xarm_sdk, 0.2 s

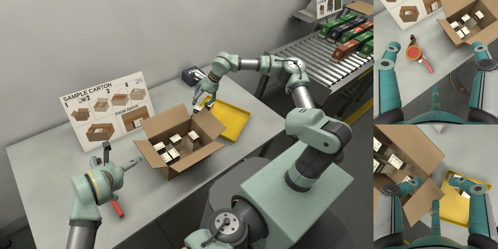R 606 -167 241, 24 24 -94, 22 -96 -19, 61, tips 0 -39 147, 33 19 147, -33 19 147. L 401 357 346, 52 -37 -77, -19 -93 32, 142, tips 0 82 147, 71 -41 147, -71 -41 147. Base. Camera -22 440 1015, 51 -44 -74, -60 -80 6
right.set_servo_cartesian([606.2, -167.3, 240.8, -168.7, -16.5, 10.0])
right.set_gripper_position(367)
right.move_thumb(0.0, -39.0, 147.1)
right.move_index(33.5, 19.5, 146.6)
right.move_middle(-33.2, 19.1, 146.6)
left.set_servo_cartesian([400.7, 357.0, 345.8, 157.4, -33.7, 1.6])
left.set_gripper_position(850)
left.move_thumb(0.0, 82.0, 146.6)
left.move_index(71.1, -41.0, 146.5)
left.move_middle(-71.1, -41.1, 146.5)
base.move(0.0, 0.0, 0.0)

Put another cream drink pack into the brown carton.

right.set_servo_cartesian([633.6, -217.6, 222.9, -170.0, -15.9, -0.9])
right.set_gripper_position(369)
right.move_thumb(0.0, -39.1, 147.2)
right.move_index(34.0, 19.1, 147.0)
right.move_middle(-33.6, 18.9, 146.9)
left.set_servo_cartesian([400.7, 356.9, 345.7, 157.5, -33.7, 1.6])
base.move(0.0, -0.1, 0.0)
